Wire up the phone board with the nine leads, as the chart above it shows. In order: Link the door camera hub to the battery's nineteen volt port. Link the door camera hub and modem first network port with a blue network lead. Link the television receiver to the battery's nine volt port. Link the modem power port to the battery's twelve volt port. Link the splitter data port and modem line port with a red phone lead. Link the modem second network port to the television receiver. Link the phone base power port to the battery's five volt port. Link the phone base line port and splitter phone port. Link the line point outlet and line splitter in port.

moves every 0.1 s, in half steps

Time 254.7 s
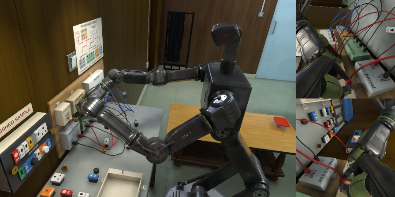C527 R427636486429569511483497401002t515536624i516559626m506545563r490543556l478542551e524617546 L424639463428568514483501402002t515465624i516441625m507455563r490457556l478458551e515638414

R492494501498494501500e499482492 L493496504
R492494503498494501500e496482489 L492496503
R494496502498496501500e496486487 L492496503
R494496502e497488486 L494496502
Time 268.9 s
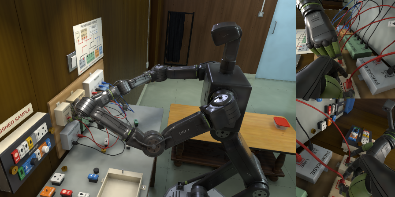C527 R426636486409537516482498402002t516534622i517559623m506543570r491540562l479540556e525614558 L418639464428567517479502402019t516477624i515430626m506457574r490460566l479461559e512633418

Rt499492502i498509502m500500502r499501504l500500502
Rt499499502i499501502m500501505r499500504l500499504
Rt500504501i500497501r500500502
Rt500506500i500495500
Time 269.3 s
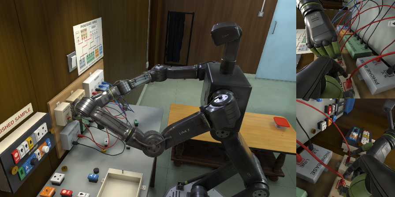C527 R426636486409537516482498402008t515531625i515563626m506544574r490540566l479539559e525614558 L418639464428567517479502402019t516477624i515430626m506457574r490460566l479461559e512633418

Rt500506500i501493500
Rt500506500i501493500
Ri501494500
Rt500505500i500499499
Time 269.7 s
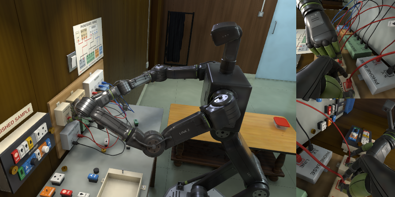C527 R426636486409537516482498402000t515536625i516558626m506544575r490540566l479539560e525614558 L418639464428567517479502402019t516477624i515430626m506457574r490460566l479461559e512633418

Rt500504498i501494498m500500499l500500499
Rt501508497i502490497m500500497r500500498l500500498
Rr500500497l500500497
R501498504t501508497i502490497m500500497
